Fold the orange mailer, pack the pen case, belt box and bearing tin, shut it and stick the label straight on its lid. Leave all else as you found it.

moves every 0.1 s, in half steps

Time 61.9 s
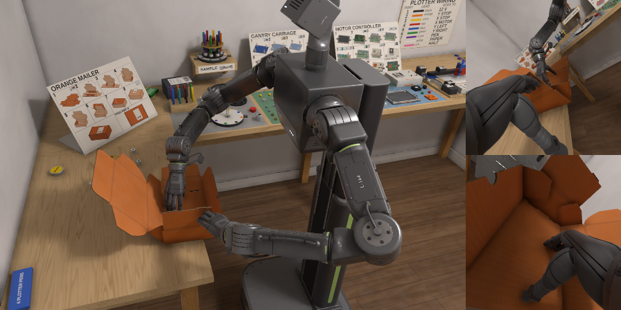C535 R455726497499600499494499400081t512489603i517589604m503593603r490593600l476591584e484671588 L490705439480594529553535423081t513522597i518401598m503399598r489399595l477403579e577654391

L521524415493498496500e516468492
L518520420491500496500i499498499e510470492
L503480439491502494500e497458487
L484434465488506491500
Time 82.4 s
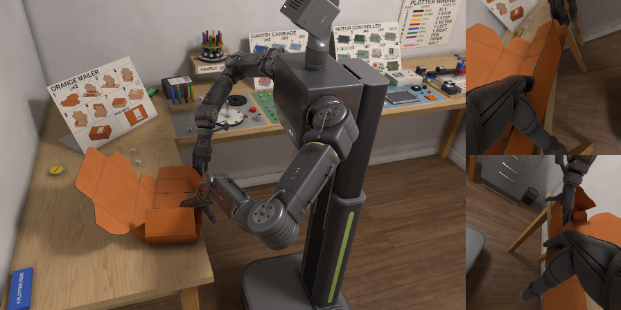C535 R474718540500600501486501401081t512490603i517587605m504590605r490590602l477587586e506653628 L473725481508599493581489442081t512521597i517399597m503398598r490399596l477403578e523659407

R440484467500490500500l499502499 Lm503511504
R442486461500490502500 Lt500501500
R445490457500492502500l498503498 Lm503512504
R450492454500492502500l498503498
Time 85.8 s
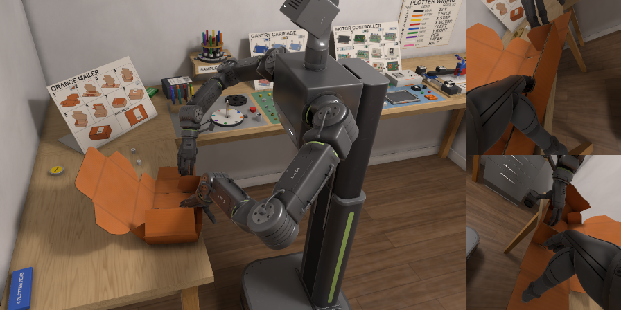C535 R461716535498600499492499400081t513489603i517589604m503590605r490591602l477587586e499656621 L473726481508599493581489442081t512521597i517399597m503399598r490399596l477403578e523659407

R406506563491500520500
R398508561493500521500
R395506558493500521500 Lt500501500m504514505
R393508548493500519500
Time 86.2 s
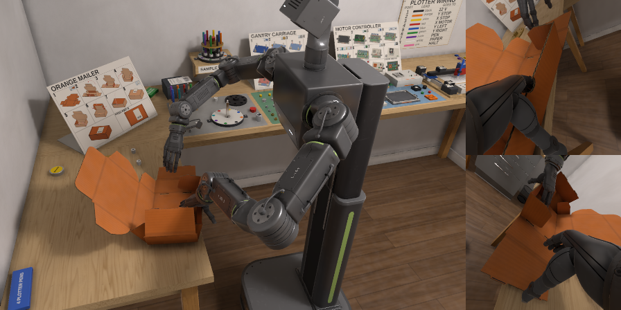C535 R444717546486599494493493401081t513489603i517589604m503590605r490591602l477587586e499655622 L473726481508599493581489442081t512521597i517399597m503399598r490399596l477403578e523659407

R389510532494500515500e468520463
R386516511497498512500e453528441
R388520486e439528421
R408522463499498504500 Lt501500500
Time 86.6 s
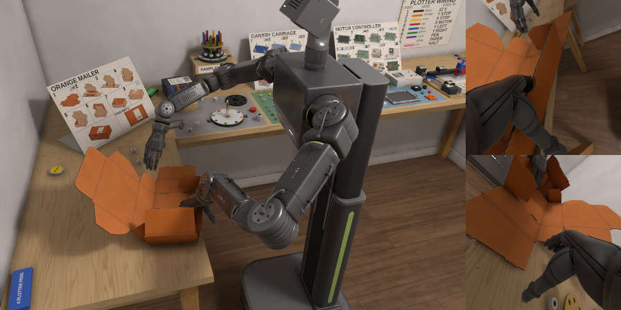C535 R424720549479597491494490401081t513489603i517589604m503590605r490591602l477587586e493660613 L473726481508599493581489442081t512522597i517399597m503399598r490399596l477403578e523659407

R449522440 Lm504514505
R490512440
R526494463502504500500
R544474488503506497500i500501500
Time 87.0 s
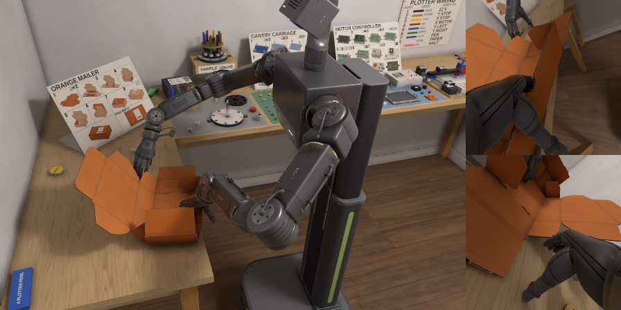C535 R419722541479597491494489401081t513489603i517587605m503590605r490591602l477587586e488662605 L473726481508599493581489442081t513522597i517399597m504399598r490399596l477403578e523659407

R555464495504510493500i501503499 Lm503514505
R554462489505510489500
R553462478505510487500
R549464469503510486500i501503499 Lt499500500
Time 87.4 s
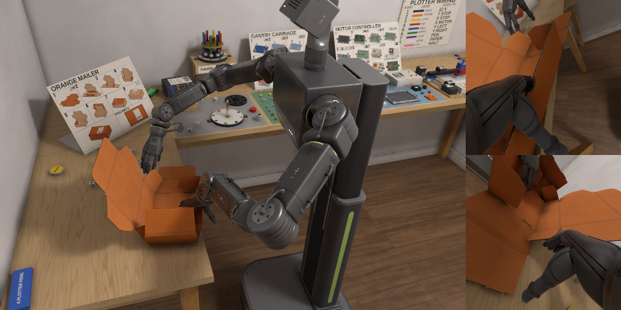C535 R428716539484598494488492401081t513489603i518587605m503590605r490591602l477587586e490658612 L473726481508599493581489443081t513522597i517399597m503399598r490399596l477403578e523659407

R547470462503510486500
R542476455503510486500i501504498
R538482448503510486500
R535488441503510486500i500503499
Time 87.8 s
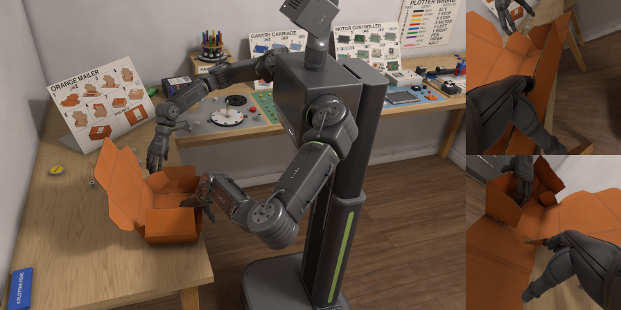C535 R435712532491600498481496402081t513489603i518588605m503590605r490591602l477587586e489657612 L473726481508599493581489442081t512522597i517399597m503399598r490399596l477403578e523659407

R532494438503510486500 Lm503515506
R526500436503510488500
R520506435502510490500m501501500
R512514437501510494500i500499500e476514455
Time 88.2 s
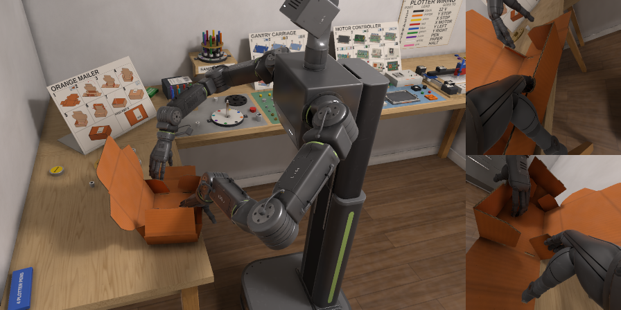C535 R440712522498600500475499403081t513489603i518592603m503589605r490591602l477587586e486659606 L473725481508599493581489442081t512522597i517399597m503399599r490399596l477403578e523659407

R499522438501508496500i500498501m501502500
R492522449 Lm503515505
R494516467500502500500
hold
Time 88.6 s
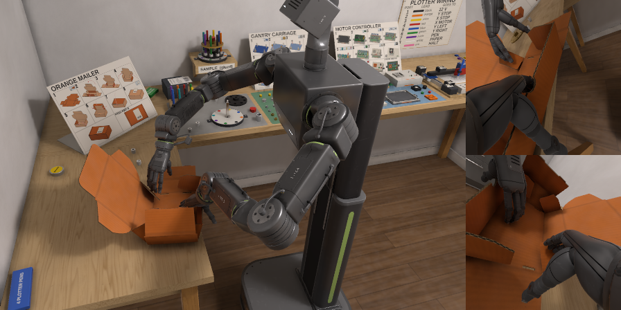C535 R439715513500600500471500404081t513489603i518590604m504590605r490589602l477587586e482661598 L473725481508599493581489442081t512522597i517399597m503399599r490399596l477403578e523659407

R500502498r499502500
hold
Lm503515504
Lt501500500
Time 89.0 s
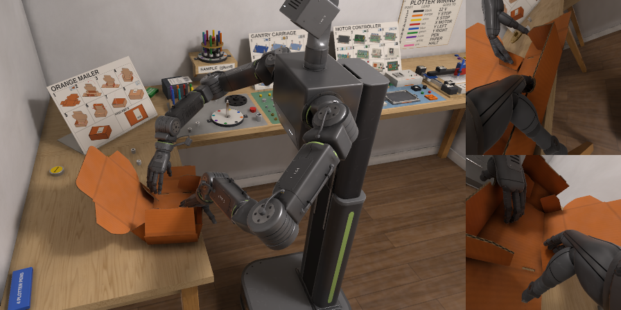C535 R439716513500600500471500404081t513489603i518590604m504590605r489590603l477587586e482661598 L473725481508599493581489442081t512522597i517399597m503399599r490399596l477403578e523659407

hold
R502498500t500501500i500498500m500498500r500499499l500498501
R505488520500498500500t500507501i500493501m500492500r500493500l500494503
R507476545500496500500t500511501i500489501m500488500r500488500l500490505
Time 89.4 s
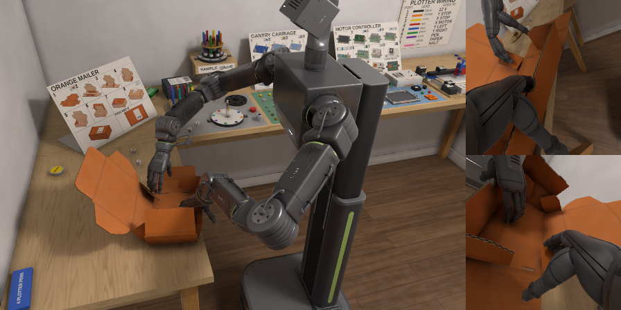C535 R440715513500600500471500404081t513491604i518586605m504588605r489588602l477584588e483661599 L473726481508599493581489442081t513522597i517399597m503399598r490399596l477403578e523659407

R501472568499492504500t500512501i500489501m500487500r500488500l500489504 Lt499500500
R493478577498490508500t500513500i500487500m500488500r500489500l500495502
R480490580497488512500t500504500i500498500m500499500r500494500
R472500578496486516500t501517499i500492500m500496500r500494500l500497500
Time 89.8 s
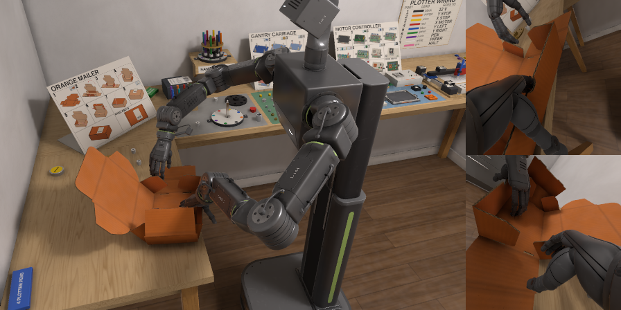C535 R438711525496600499477498403055t513506604i518573605m504574605r489574602l477575592e487657608 L473726481508599493581489442081t513522597i517399597m503399598r490399596l477403578e523659407

R477490575498488518500t500502500i500499500m499499500r500499500l500498500 Lt500500499
R491474568501490521500t500503500i500496500m499495500r500497500l500497500
R508468551503490528500t500503500i500497500m500498500
R521480532505488536500t501519497i500490499m500495499 Lm503514505
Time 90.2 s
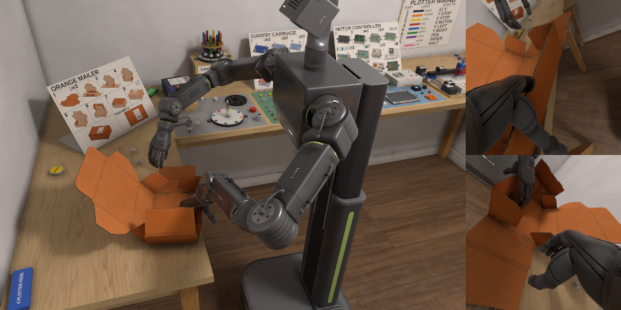C535 R435708537484599498484495401047t513511604i518570605m503571605r489571602l477571592e492654617 L473726482508599493581489442081t513521596i517399597m503399598r490399596l477403578e523659407

R528494511504486540500t499500500i500499500m500499500 Lt501500500
R530502497506484543500t499494500m500498500 Lt500501500
R532504481506484543500 Lt500501500
R531506467505484545500 Lt501500500
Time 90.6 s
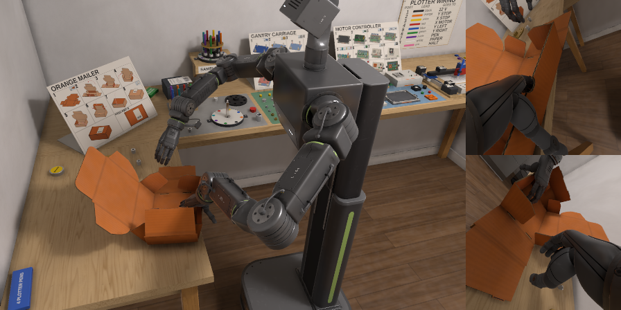C535 R439708538460592499493496400044t512512604i518568605m503569605r489570602l477571592e497653622 L473726482508599493581489442081t513522596i517399597m503399598r490399596l477403578e523659407

R533506449503484544500 Lt500500501
R535506435503484544500 Lm504515505
R535504424505484545500 Lt499500500
R534504420505486545500
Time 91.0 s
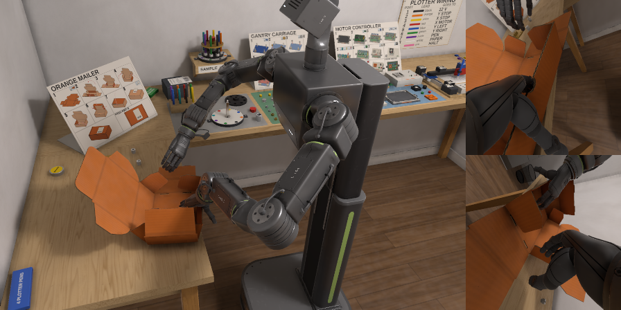C535 R444708528438578496504498400046t512510604i518569605m503569605r489570602l477571592e499660619 L473726481508599493581489442081t513522597i517399597m503399598r490399596l477403578e523659407

R526502438504490534500
hold
Lm503515506
R502500499
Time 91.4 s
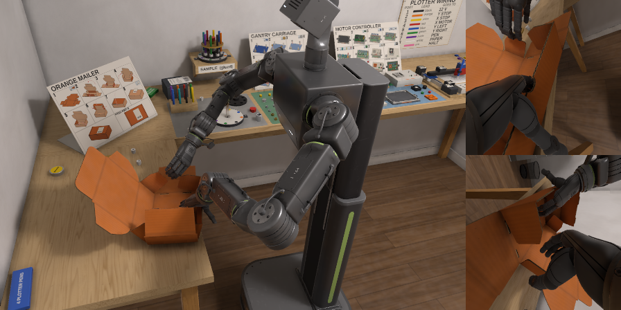C535 R447708521427568494508500400046t512510604i518569605m503569605r489570602l477571592e501667615 L473726481508599493581489442081t513522597i517399597m503399598r490399596l477403578e523659407

hold
Rt500502500i500498500m500499500r500498500l500499500
R491508496t500505500i500495500m500495500r500495500l500496500
R478520490
R468530486t500505500i500495500m500495500r500495500l499496500 Lm503515505
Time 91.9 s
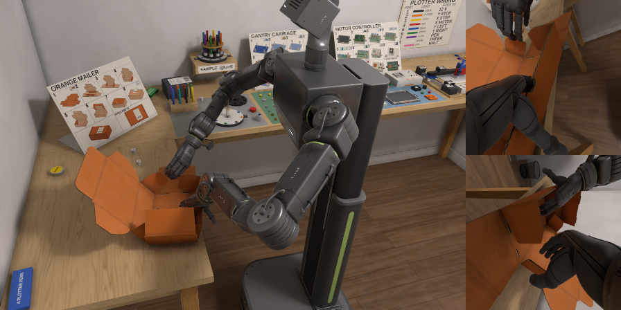C535 R445710520427568494508500400039t512514604i518565605m503565605r489566602l478568592e500668614 L473725481508599493581489442081t513522597i517399597m503399599r490399596l477403578e523659407

R465532485t500504500i500495500m500496500r500495500l499496500
R465532485i500494500m500496500r500495500 Lt499500500
R467530485t500503500i500495500m500496500r500494500l500496500
R476524488t500503500i500494500m500496500r500494500l500496500 Lm503515504
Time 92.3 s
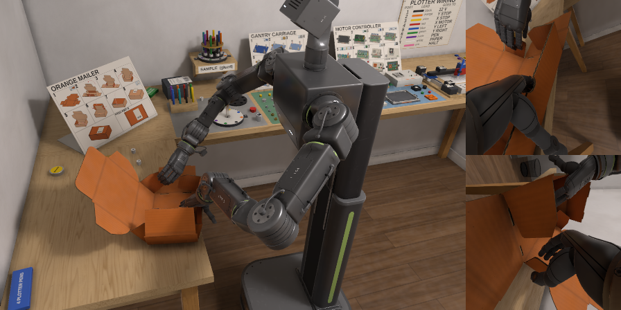C535 R439715517427568494508500400029t512517604i518559605m503560605r489560602l477564592e497670609 L473725481508599493581489442081t512522597i517399597m503399599r490399596l477403578e523659407

R487512493t500504500i500494500m500496500r500494500l500496500
Rt500504500i500494500m500496500r500494500l500495500
Rt500504500i500494500m500496500r500494500l500495500
Rt500504500i500494500m500496500r500494500l500495500
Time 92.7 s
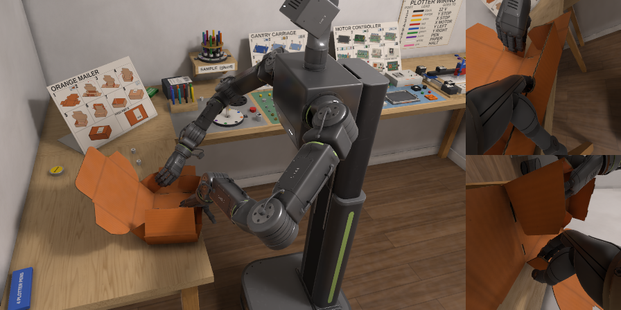C535 R437717517427568494508500400019t512522604i518552606m503555605r489553602l477558592e497671608 L473726481508599493581489442081t512522597i517399597m503399598r490399596l477403578e523659407

Rt500504500i500494500m500496500r500494500l500494500
Rt500504500i500494499m500496500r500494500l500494500
Rt500504500i500494499m500496500r500494500l500494500 Lt500500501
Rt500504500i500495500m500496500r500495500l500494500
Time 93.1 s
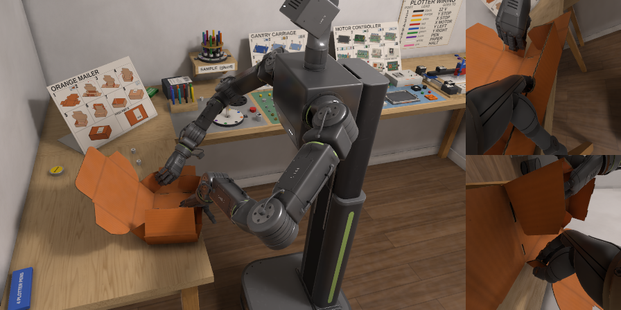C535 R437717517427568494508500400009t513526604i518545605m503551605r489545603l477551592e497671608 L473726481508599493581489442081t512522597i517399597m503399598r490399596l477403578e523659407

Rt500505500m500495500l500494500
Rt500505500m500495500l500495500 Lt500499500
Rt500501500i500499500m500495500
R508504500m500495500r500499499 L505516497496502491500
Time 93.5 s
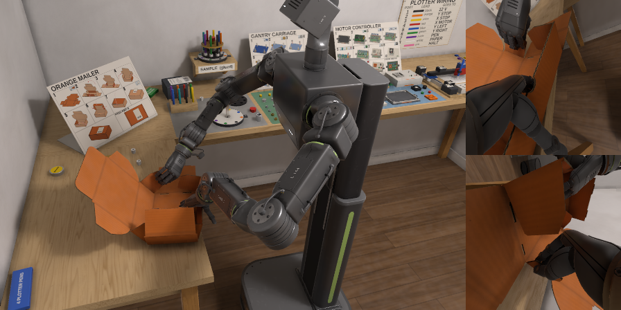C535 R437717517427568494508500400003t512529605i518543606m503545605r489543603l477545592e497671608 L473726481508599493581489442081t512522597i517399597m503399598r490399596l477403578e523659407

R517512498t501511497i499493498m500499499r500497499l500495500 L500516494496504491500t500500499
R523520498t503522491i498488495m500498497r501496498 L496516493
R524524496t504531485i498484492m501495496r501496498 L494516492496504491500m503513505
R519522490t504529486i499484492r501495498l501498499 L492516492496504491500m501512505
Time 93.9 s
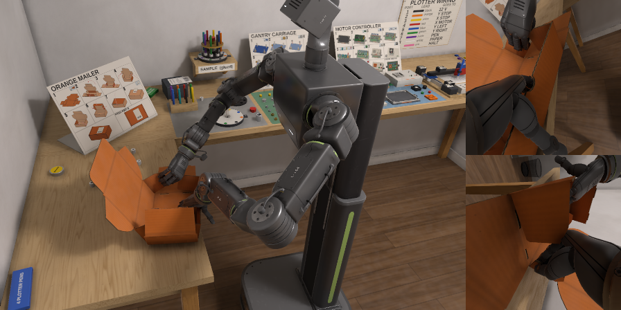C535 R440719516427568494509500400000t512531604i515541605m504543604r489543602l476541593e499673608 L471725481509599493580489441081t513521597i517399597m506402598r490399596l477403578e522659408

R516520484i500484492l501498499 L490516489496504491500t501500500
R512518476r501496498 L492516490496504493500t501501500m500509505
R507516471t506529485i498486493m499497499 Lm498507505
R500512467 Lm497504504
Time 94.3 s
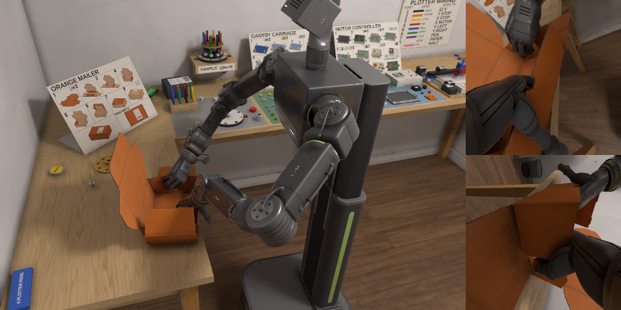C535 R443721513427568494509501400000t512531604i518540605m504542603r490541601l477541592e499676605 L470725481508599493578489438081t514522597i518400598m509406600r490399596l477403578e522658408

R497510464 Lt499500500m496502504
R499514473t505528486i497484492r500499500l499498499 Lm495501503
R500518485 Lm495500503
R501516494i497481491 Lm494499502
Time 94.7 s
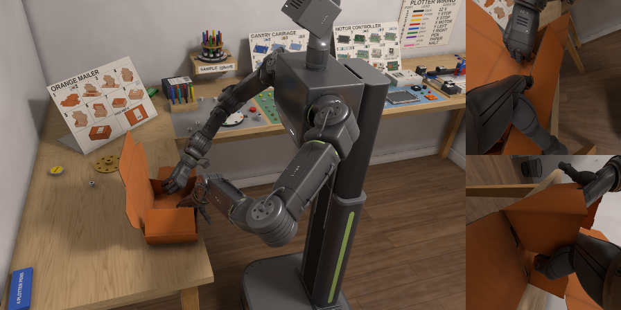C535 R443722509427568495508501400000t513532604i518543606m503542604r490541601l477540592e499678601 L470725481508599493578489438081t513522597i518400598m508405600r490399596l477403578e522658408

Lm493498502
R500512498 Lm493497501
R499512498498498501500 Lm494496501
Lm494495501
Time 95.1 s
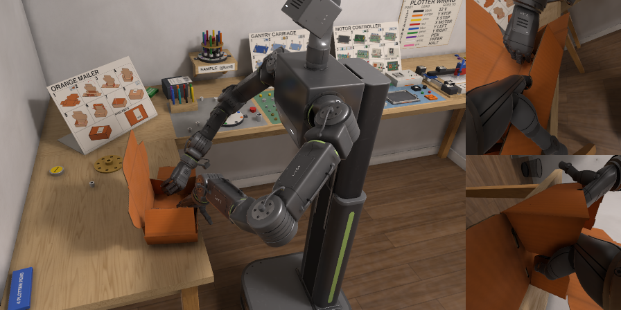C535 R443723509428569495508501400000t513532604i517543606m503542603r490541601l477540591e498678601 L470725481508599493578489438081t513522597i518400598m507404600r490399596l477403578e522658408

Ri498480490m501498499r500499500l499500500 Lm493494500
Rr500498499 Lm492493500
R502514499499498496500 Lm492493500
R505516497501498488500t504526487l501499500 Lm492495500
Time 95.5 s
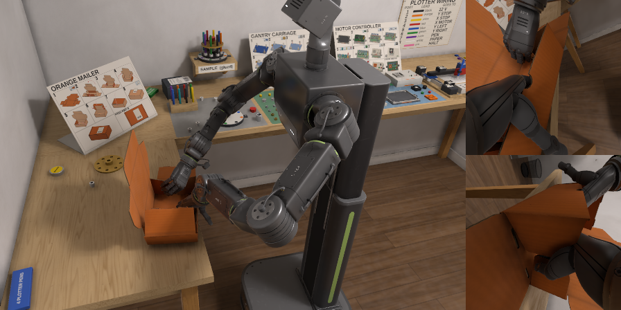C535 R443723509428570495508501400000t513532604i518543606m504542604r490540601l476540591e498678601 L470725480508599493578489438081t513522597i517399597m504399599r490399596l477403578e522658407

R507516498501498488500 Lm493496500
hold
hold
Lm497500501
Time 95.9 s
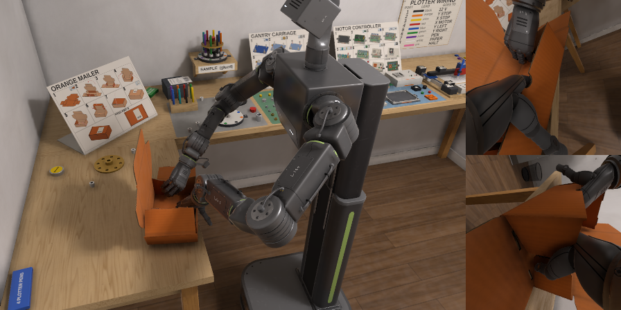C535 R443724509433574495508501400000t512532604i518543606m504542603r490539601l477539591e496677601 L470726480508599493578489438081t513522597i517399597m500395597r490399596l477403578e522658407

Lm498502502
Lt500499501i500503502m501505503r500503502l500502501
L504498501496490493500t500493504i500506503m503511506r500506504l500505504
Ri498479489m500499500 L505480503497482495500t500490506i500506504m503514508r500506504
L509460506505482505500t500497502i500506504m502509505r500506503l499505504
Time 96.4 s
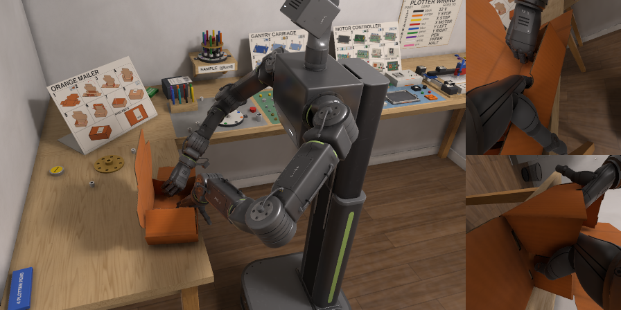C535 R443724508433574495508501400000t513533604i518543606m504542604r490539601l477539591e496677601 L470725480510599493580488442081t513517600i517404600m502399600r490403599l477408583e522658408

L509444504516488520500t500499500i500505503m501509504r500505502
L510434500523496533500t500498501m501504501
L512434495526500537500
L514428479524506537500t500497502e570478450
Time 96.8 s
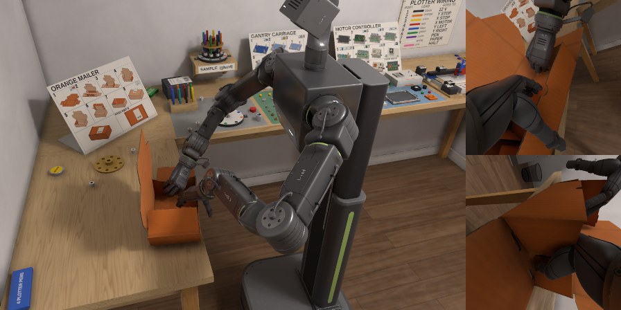C535 R444724508433574495509501400000t513533603i517543606m504543604r490540601l477539592e496677601 L471715481494600504584507446081t513514602i517409603m503408604r490408601l476411585e529658402

L517422459523512533500e579456441
L519418431517520523500e580422436
L525418409513528514500e582396438
L522426403509530506500e571380448
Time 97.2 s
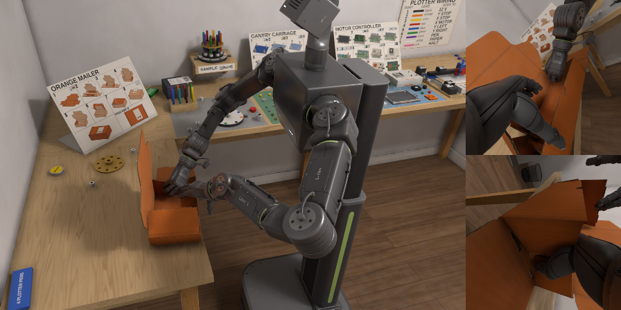C535 R444724508433574495509501400000t513533603i517543606m504543604r490540601l477539592e496676601 L473702471481597516575525439081t513512603i517409603m504409604r490408601l476411585e543647392

L517432405507530504500
L510442410506526501500
L498458411505528503500e550468488
L489472411505532503500
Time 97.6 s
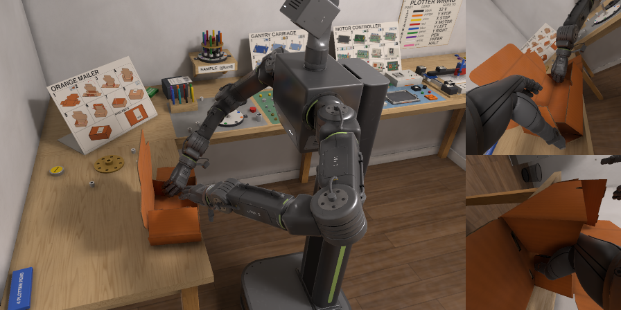C535 R444724508433574495509501400000t513533603i517543606m504543604r490540601l477539592e496676601 L476692455483596521564528428081t513512603i517409603m504409604r490408601l476411585e553632387

L476496414507540504500
L459522418507544504500
Rt504525488i498478488r501498499 L443552424507548506500
L429574431507548506500
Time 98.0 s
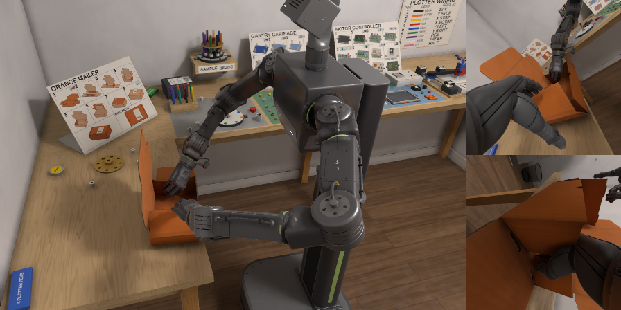C535 R444724508433574495509501400000t513533603i517543606m504543604r490540601l477539592e496676601 L470694441487595529544532416081t513512603i517409603m504409604r490408601l476411585e550637388

L439570448507538506500
L462546472503522503500
L486520490
L498504500498502501500
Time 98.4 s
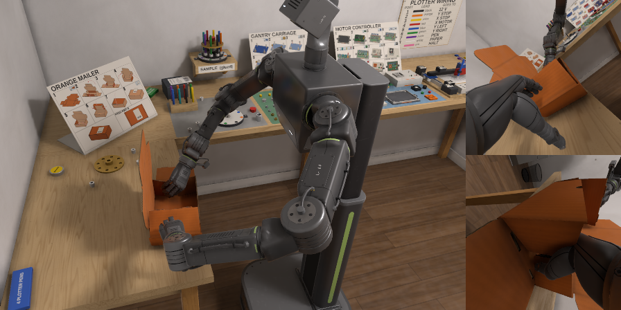C535 R444724508433574495509501400000t513533604i518543606m504543604r490540601l477539592e497676601 L462703434491593534528536411081t513512603i517409603m504409604r490408601l476411585e539645393

hold
hold
hold
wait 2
L503498505
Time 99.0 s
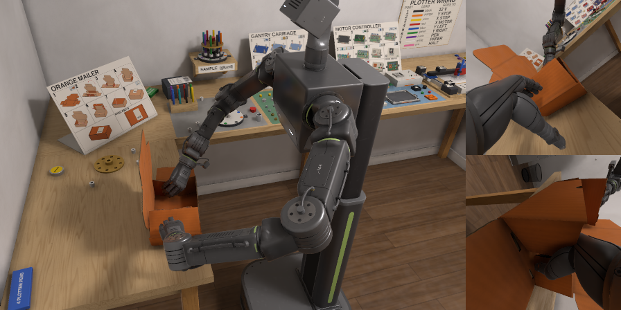C535 R444724508433574495509501400000t513533604i518543606m504543604r490540601l477539592e496676601 L462704434490594534528535411081t513512603i517409603m504409604r490408601l476411585e539645393

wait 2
L501498502
Rt503524488m500499500l501499500
hold
Lt500497501i500502501m500502501r500501501l500503502
L508498510500498500500t500492502i500507502m500507501r500507501l500507504
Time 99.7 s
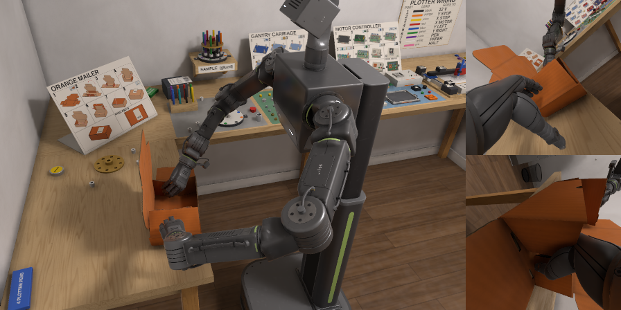C535 R444724508433574495509501400000t513533603i518543606m504543605r490540601l478539592e496676601 L462703434490594534528535411081t513512603i517409603m504409604r490408601l476411585e539644393

L513500522500496500500t500488502i500511502m500511501r500511501l501509505
L519500532500494500500m500511500r500512500l501508504
L520500536500494500500i500506500m500505500r500505500l500504502
L507498537502504500500m499500500r500504500l500502501e496496501
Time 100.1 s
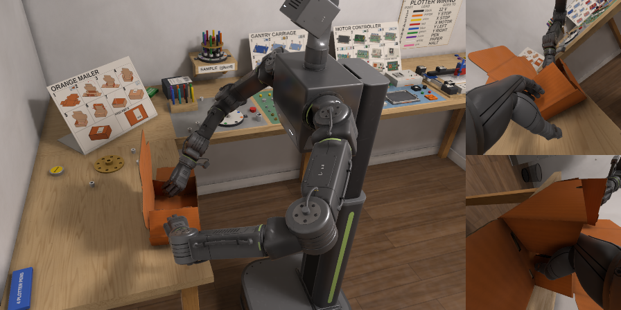C535 R444724508433574495509501400000t513533603i518543606m504543605r490540601l478539592e496676601 L464703438489594533531535411067t513500605i517420605m504421605r490420602l477421590e541644392

L492498539504516501500t500492500i500505500m500502500
L479498544506524501500t500500499i500502500m500502500
L474498545506528501500t500493500i500506500m500503500
L477500544506526501500t500502500i500499500
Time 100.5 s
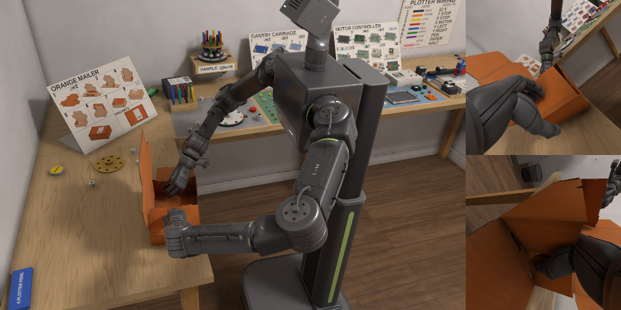C535 R444724508433574495509501400000t513533603i518543606m504543605r490540601l478539592e496676601 L462703445493593537520538410061t513497604i517425605m503422605r490422602l477421590e535645394

L481502543506522501500
L484510539504516501500
Rt503523489i497477488l500499499 L485518535502514500500
L487524528500512500500
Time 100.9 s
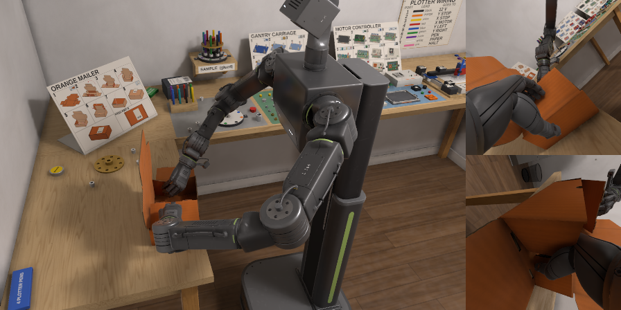C535 R444724508433574495509501400000t513533603i518543606m504543605r490540601l478539592e496676601 L459705452497592540510540409062t513497605i517423605m503423605r490422602l477421590e528649399

L486528521500512500500
L490526514496508499500
L492524508492506500500
L497514503492504500500
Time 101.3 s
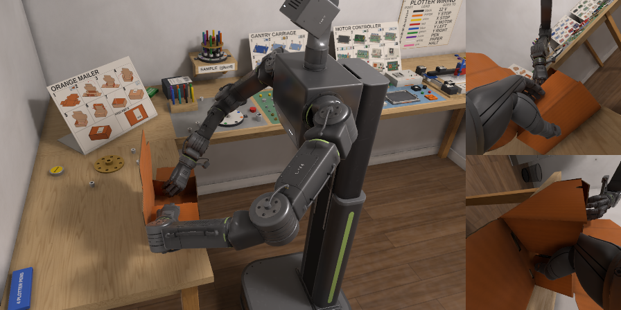C535 R444724508433574495509501400000t513533604i518543606m504543605r490540601l477539591e496676601 L457709455499592539504539408062t513498605i517423605m504423605r490422602l477421590e523651404

L498508501
Lm500502501
hold
Lm499502501
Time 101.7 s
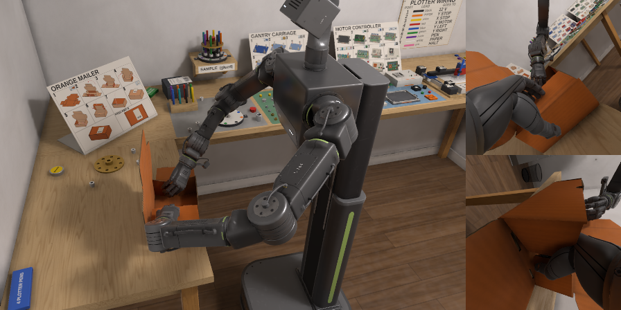C535 R444724508433574495509501400000t513533604i518543606m504543605r490540601l477539591e496676601 L457710455500593537503537407063t513498605i517423605m504422605r490422602l477421590e522651404

hold
L501502502t500499500i500503500m499503500r500503500l500502501
L498506510492500500500t500497500i500506500m500505500r500505500l500505501
L495510519484502498500m500505500r500505500
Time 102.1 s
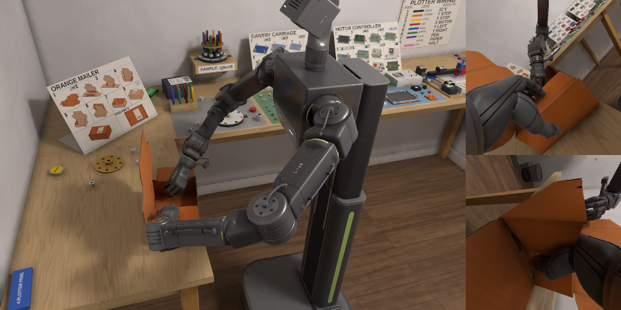C535 R444724508433574495509501400000t513533604i518543606m504543605r490540601l477539591e496676601 L456710456500593536503536407058t513496605i517427605m504425605r490426602l477425592e522651404

L494518523473502500500t500497500i500506500m500505500r500505500l500505501
L496530524468502498500t500497500i500506500m499505501r500505500l500505500
L499548522465500499500t500497500i500506501m499505502r500505500l500505500
R500508500498500501500 L500562523466500498500t500497500i500506501r500505500l500504500
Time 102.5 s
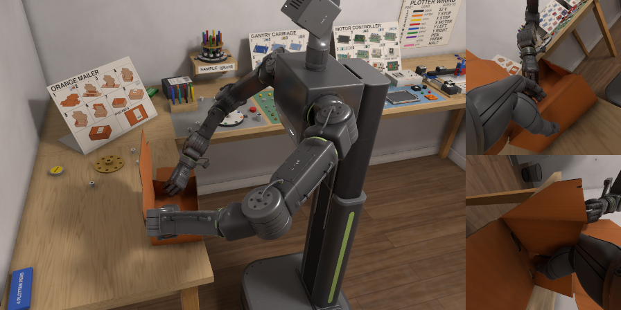C535 R444724508433574495509501400000t513533604i518543606m504543605r490540601l477539591e496676601 L456715459501598520502520402049t513493605i518432605m504431605r490432602l477431592e518649406

L501542513470500495500t500496499i500500501m500499500r500505500l500505500
L505530505473500491500t500496500i500499500r500505500l500505500
L504524501476500488500t500496500r500505500
L504522501479500484500t500495500i500499499r499500500l500505500
